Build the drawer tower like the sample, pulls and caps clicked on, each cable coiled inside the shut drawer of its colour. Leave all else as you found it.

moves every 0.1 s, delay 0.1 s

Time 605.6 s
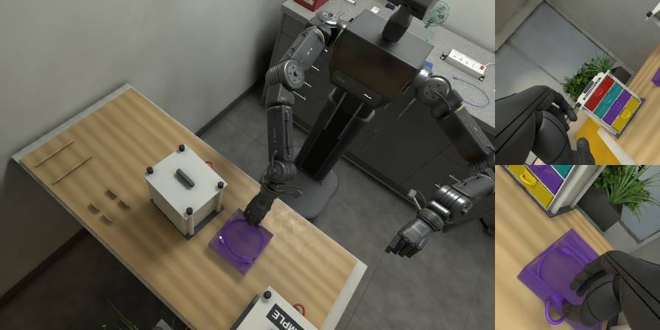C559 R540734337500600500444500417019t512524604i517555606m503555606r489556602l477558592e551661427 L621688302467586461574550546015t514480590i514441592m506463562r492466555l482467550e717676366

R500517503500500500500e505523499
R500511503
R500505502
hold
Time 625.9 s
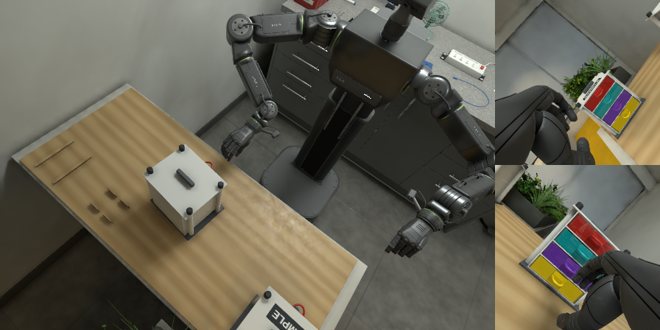C559 R518726394466587463441450437044t513511605i518568606m504568605r490568602l477570592e515665485 L621688302467586461574550546015t514480590i514441592m506463562r492466555l482467550e717676366

hold
hold
hold
hold
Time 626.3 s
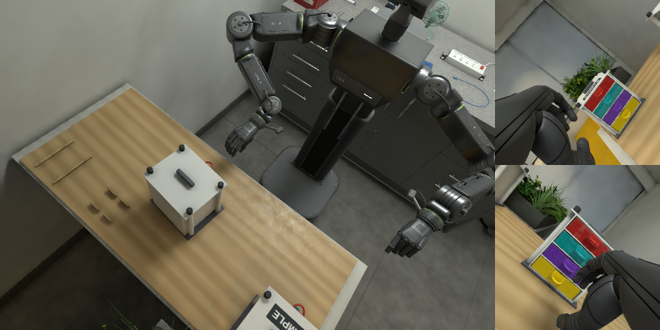C559 R520724397466587464441450437044t513511605i518568606m504568605r490569602l477570592e515664486 L621688302467586461574550546015t514480590i514441592m506463562r492466555l482467550e717676366

hold
hold
hold
hold
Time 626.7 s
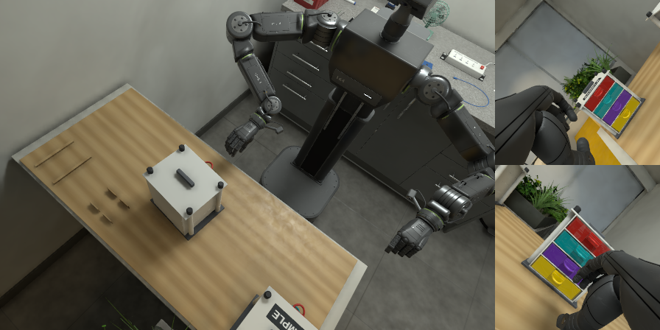C559 R520725397466587464441450437044t513511605i518568606m504568605r490569602l477570592e515664486 L621688302467586461574550546015t514480590i514441592m506463562r492466555l482467550e717676366

hold
hold
hold
hold
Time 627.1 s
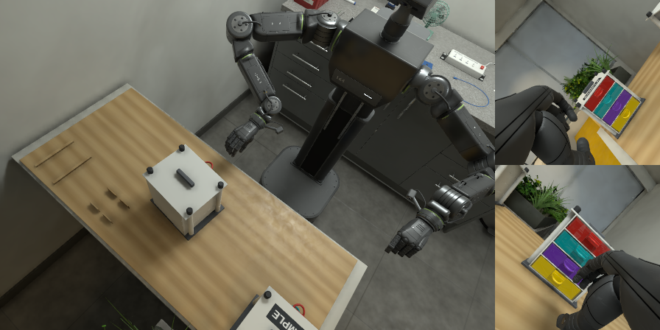C559 R520724397466587464441450437044t513511605i518568606m504568605r490569602l477570592e515664486 L621688302467586461574550546015t514480590i514441592m506463562r492466555l482467550e717676366

done
